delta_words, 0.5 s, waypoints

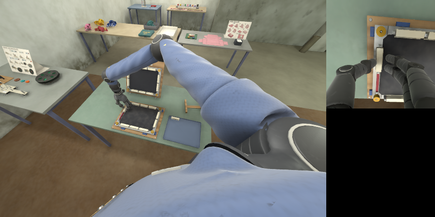R -359 810 628, 2 100 -2, 97 -3 -24, 22, tips 0 -22 176, 15 23 178, -15 21 178. Base. Camera 875, 0 80 60, 100 0 0

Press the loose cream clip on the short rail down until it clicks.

R right 20 down 15 near 5 tipaway 1 cw 1 tipleft 2 open 1t500499500i500499500m500501500 B500500500
